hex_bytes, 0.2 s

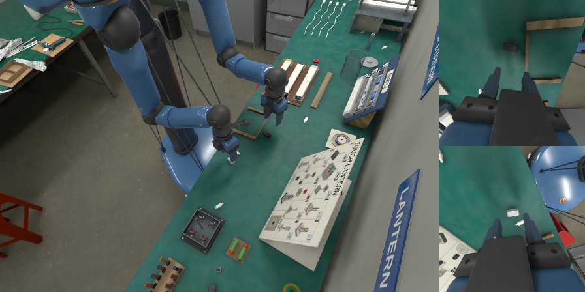R -63 839 512, 5 100 -2, -60 5 80, 48. L 123 845 673, 0 100 1, -71 -1 70, 48. Base. Camera 908, -10 83 55, 99 12 0

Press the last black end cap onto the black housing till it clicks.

80E7F17FF8008008007DF97E79B89581080D82C7DE800800800
